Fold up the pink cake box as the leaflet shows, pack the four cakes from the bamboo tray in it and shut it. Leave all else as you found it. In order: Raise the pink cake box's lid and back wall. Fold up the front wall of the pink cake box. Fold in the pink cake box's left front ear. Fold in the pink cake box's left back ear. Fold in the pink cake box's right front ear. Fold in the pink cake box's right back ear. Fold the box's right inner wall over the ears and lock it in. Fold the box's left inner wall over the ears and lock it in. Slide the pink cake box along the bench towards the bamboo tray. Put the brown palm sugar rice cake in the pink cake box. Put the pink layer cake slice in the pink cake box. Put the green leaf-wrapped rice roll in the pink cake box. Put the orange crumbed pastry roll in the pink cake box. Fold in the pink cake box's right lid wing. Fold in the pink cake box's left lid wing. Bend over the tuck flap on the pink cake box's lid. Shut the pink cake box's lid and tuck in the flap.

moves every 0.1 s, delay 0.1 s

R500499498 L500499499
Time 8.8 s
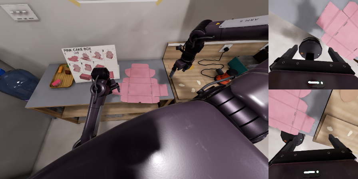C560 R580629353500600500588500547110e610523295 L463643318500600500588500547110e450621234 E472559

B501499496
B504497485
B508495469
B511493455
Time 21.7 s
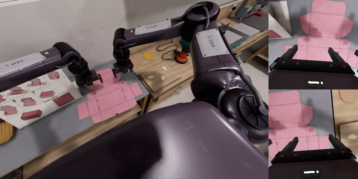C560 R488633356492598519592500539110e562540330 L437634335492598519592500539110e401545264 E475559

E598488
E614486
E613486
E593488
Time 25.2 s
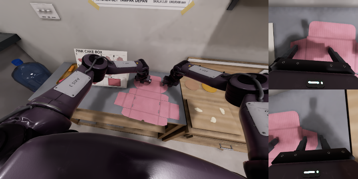C555 R574664370501596528596507474046e592561285 L524664383510591541597500474110e462565316 E513554

R497505498 L499507498
R495503500
R493501502
R492499502 L499507498
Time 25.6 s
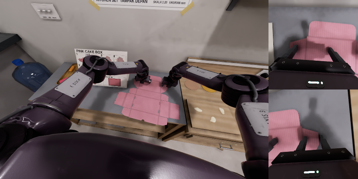C555 R573665371501596529596507474046e591563287 L524665385511590542597500474110e462567317 E513554

R495496501
R494492501
R494488501
R492484502
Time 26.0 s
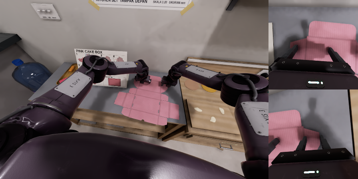C555 R572663371502596528596506474047e590563288 L524665385511590542597500474110e462567317 E513554

R490482502
R487482503
R484483504e492491505
R482486504
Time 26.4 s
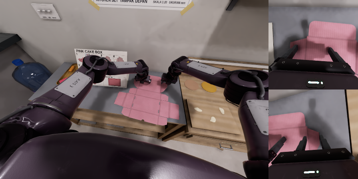C555 R570656372502596528596506474046e590559288 L524665385511590542597500474110e462567317 E513554

R482489504500500502500
R493492501499499507500
R505494496498499514500
R516500493497498520500
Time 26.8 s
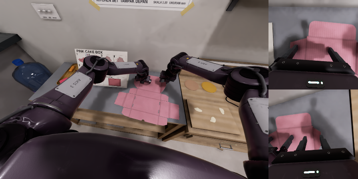C555 R567652372492596526595515474046e593557287 L525665384511590542597500474110e463567317 E513554

R519506492497497523500
R516513492497497525500
R510517493497496526500
R496514497496495521500e471525511
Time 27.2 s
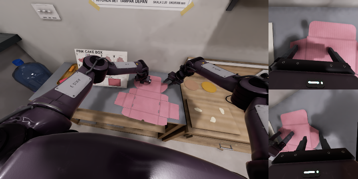C555 R573656370460589521587544477046e598562284 L524665385511590542597500474110e462567317 E513554

R482508501496495515460e459522515
R483501502498497508460e469516510
R493499499499499502460e487507503
Re496502500
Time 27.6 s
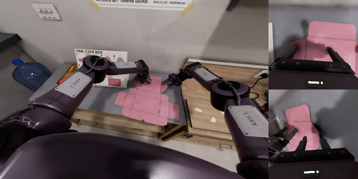C555 R569659370443581514578559479046e586571287 L524665384511590542597500474110e463567317 E513554

hold
R499500498500501500463
hold
hold
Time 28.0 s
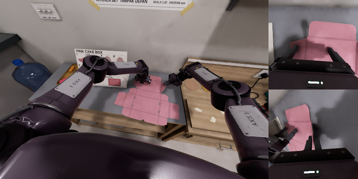C555 R569659370443581515578559479002e586571287 L524665385511590542597500474110e462567317 E513554

hold
hold
L497491483501500500500
L495477467503500499500e470481507
R499500497500500499500 L494478456506500498500e469482505
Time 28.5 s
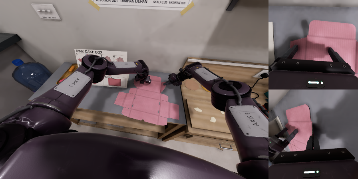C555 R569659370442580515578559479002e586571287 L524664381511590542597500474110e459565317 E513554

L494491446507500498500e474492502
R499500496 L494498443508500498500e477507499
L495499443509500498500e478521496
L495500443509500498500e478534492
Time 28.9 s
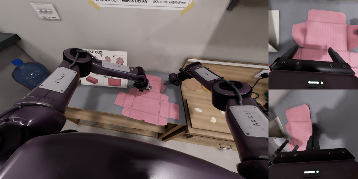C555 R569659370443581515578559480002e587571287 L521658359514585551597500474110e446561318 E513554

L495500444508500498500e479544487
L496503446508500498500e483547484
L498506449508500498500e489542483
L499510454508499498500e495532485
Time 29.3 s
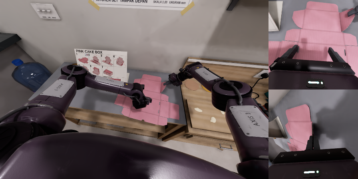C555 R569659370443581515578559480002e587571287 L520659332517576563597500474110e436583311 E513554

L500512461507499498500e505517493
L500510476504500499500
L501507492
L500507499
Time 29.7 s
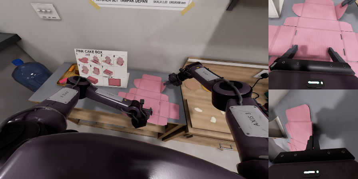C555 R569659370443581515578559480002e587571287 L520663319518571569597500475110e437588309 E513554

L500506500
L499507500
hold
hold
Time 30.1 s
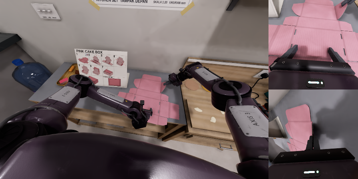C555 R569659370443581515578559480002e587571287 L520664320518570570597500475110e439587310 E513554

R499496494506500501500
R499489492513500503500
R499483490517499505500
R499478489519497506500
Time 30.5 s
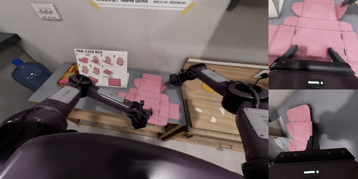C555 R569657369442578523577562485002e599570281 L520664320518569570597500475110e439586310 E513554

R498476488521496506500
R497477487522495506500
R496477486522493506500
R495478484522492506500
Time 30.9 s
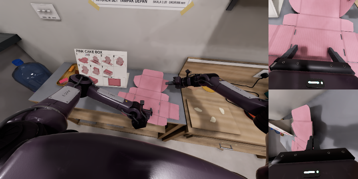C555 R569647364434560546571569512002e619574259 L520664320518569570597500475110e439586311 E513554

R494480483522492505500
R494481482521491505500
R493482481521489504500
R493484480522489503500
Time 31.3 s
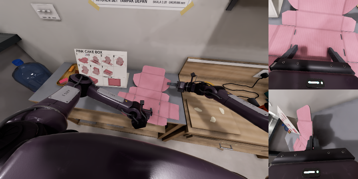C555 R569639358426537556564564542002e624577247 L520664320518569570597500475110e438586311 E513554

R492486479521488502500
R492487478521488501500
R492489478521487501500
R492491478520487500500
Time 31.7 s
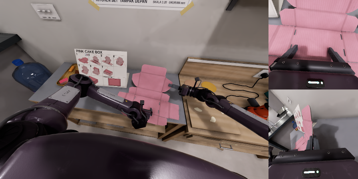C555 R567634350417516554555546570002e625580242 L520664320518569570597500475110e438586311 E513554

R492493477520487499500
R491494477520487498500
R491496477519487497500
R491498476519486496500
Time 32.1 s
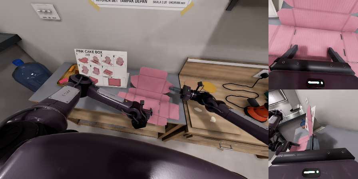C555 R565631342410504544543523587002e625581242 L520664320518569570597500475110e439586311 E513554

R491500477519486495500
R491502477518487494500
R491503477518487493500
R491505477518487492500
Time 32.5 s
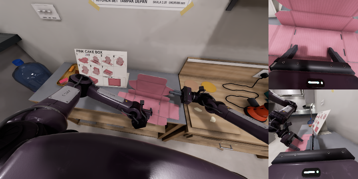C555 R563630331403499525525489596002e625578244 L520664320518569570597500475110e439586311 E513554

R491507478518487491500
R491508479518487490500
R491510479518488489500
R491511480517489488500
